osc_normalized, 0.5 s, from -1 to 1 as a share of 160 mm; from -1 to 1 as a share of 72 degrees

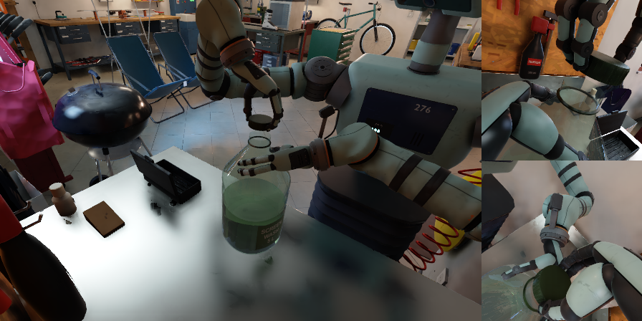R 392 -220 329, 0 -1 -100, 2 100 -1, 41, tips 13 13 104, 18 67 105, 4 66 105. L 392 -214 241, -15 -88 -45, -99 17 0, 81, tips 14 8 104, 18 -89 104, 4 -97 101. Camera 785 24 544, -67 -49 -56, -61 79 4

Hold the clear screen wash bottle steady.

[-0.001, 0.035, -0.007, 0.003, 0.004, 0.012, 0.33, -0.018, -0.143, 0.073, 0.003, 0.096, 0.037, 0.000, 0.048, 0.013, 0.003, -0.002, -0.001, 0.000, 0.000, 0.000, -0.77, 0.000, 0.000, 0.000, 0.000, 0.000, 0.000, 0.000, 0.000, 0.000]
